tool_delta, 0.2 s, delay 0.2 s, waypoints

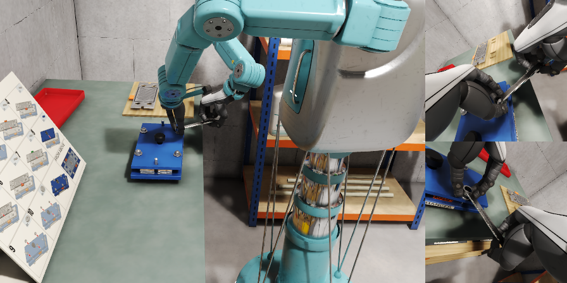R 25 587 1144, 0 100 0, -78 0 62, 0, tips 17 39 106, 19 51 107, 7 44 66. L -70 564 1085, 19 98 8, 39 0 -92, 17, tips 16 -30 125, 23 -62 125, 7 -61 125. Base. Camera 635, 2 49 87, 100 -5 0

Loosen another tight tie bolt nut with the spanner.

R501500500500500501501t501506497i501495497m500500502 L501500494500500499509t500504500i500494500m500493500 B500500500
